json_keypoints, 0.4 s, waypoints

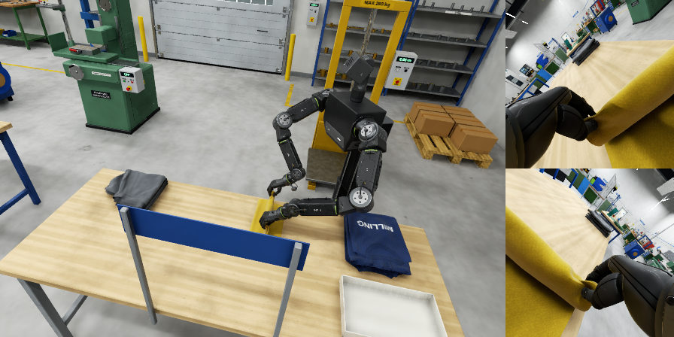R 427 11 91, 11 -5 -99, 91 -40 12, 2, tips 15 37 102, 18 53 106, 4 51 105, -11 45 102, -23 47 92. L 536 219 91, 12 -7 -99, -88 46 -14, 1, tips 13 -36 102, 18 -51 106, 3 -49 105, -11 -44 102, -23 -45 92. Base. Camera 947 1139 1155, -26 -77 -58, -96 27 7
{"right": {"points": [414.6, 17.5, 210.0, 417.2, 15.7, 89.5, 437.5, 6.6, 92.2], "thumb": [14.6, 36.7, 101.7], "index": [17.6, 52.9, 106.0], "middle": [3.9, 50.6, 105.3], "ring": [-10.9, 45.2, 102.2], "little": [-23.2, 46.7, 91.9]}, "left": {"points": [522.1, 226.7, 210.3, 527.0, 223.7, 90.0, 545.6, 214.0, 92.9], "thumb": [13.1, -36.5, 101.9], "index": [17.9, -51.2, 105.8], "middle": [3.2, -49.3, 105.3], "ring": [-10.8, -44.0, 102.5], "little": [-22.8, -45.0, 91.6]}, "base": [0.0, 0.0, 0.000]}

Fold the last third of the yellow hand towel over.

{"right": {"points": [412.6, 19.2, 209.4, 416.4, 16.9, 89.0, 434.5, 8.8, 91.4], "thumb": [15.1, 49.8, 95.6], "index": [16.8, 38.3, 100.6], "middle": [3.7, 45.4, 102.6], "ring": [-10.8, 45.2, 101.9], "little": [-23.2, 46.6, 91.9]}, "left": {"points": [517.5, 228.2, 209.1, 524.9, 224.3, 89.0, 542.5, 215.2, 92.0], "thumb": [15.3, -50.3, 95.8], "index": [16.9, -37.0, 100.5], "middle": [3.7, -43.8, 102.8], "ring": [-10.6, -44.5, 102.0], "little": [-22.7, -45.0, 91.6]}, "base": [0.2, -0.1, 0.000]}
